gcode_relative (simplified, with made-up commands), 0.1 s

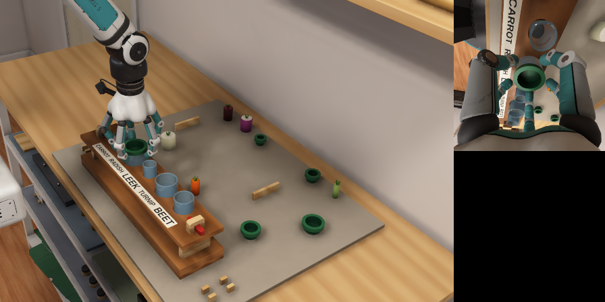R 463 60 990, 1 0 -100, 80 -61 1, 68, tips 0 -42 147, 40 -13 147, 25 34 147, -25 34 147, -40 -13 147. Base. Camera 3 -905 1729, 49 65 -58, 82 -58 4

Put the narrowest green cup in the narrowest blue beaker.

G91 G1 X1.4 Y0.1 Z7.7 A0.0 B0.0 C0.0 S68.6
